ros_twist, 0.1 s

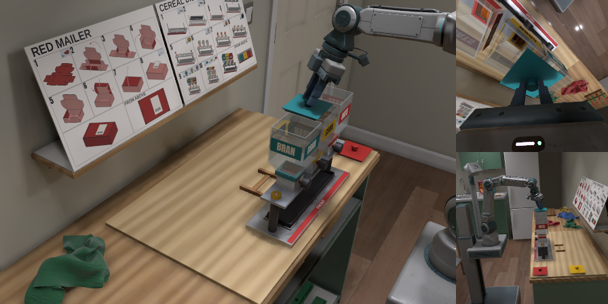R 528 -9 386, 24 25 -94, -72 69 0, 24. Base. Camera 52 1110 967, 46 -71 -54, -82 -56 4

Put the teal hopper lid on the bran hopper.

twist: {linear: {x: -0.004, y: 0.064, z: -0.001}, angular: {x: 0.00, y: 0.00, z: 0.00}}
gripper: {position: 0.015}
cmd_vel: {linear: {x: 0.000, y: 0.000}, angular: {z: 0.00}}
